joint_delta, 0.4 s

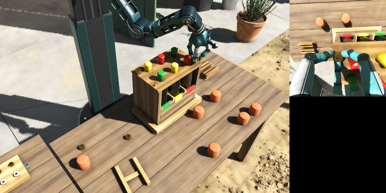R joints -32 34 92 22 -92 151, 487 308 290, 0 0 -100, -36 -93 0, 23, tips 0 -20 151, 17 10 151, -16 9 151. Torso joints 744. Base. Camera 1212 -408 1037, -60 35 -72, 51 86 0

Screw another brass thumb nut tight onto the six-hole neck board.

R512511477561474414503t500499500i501501500m499501501 B500500500
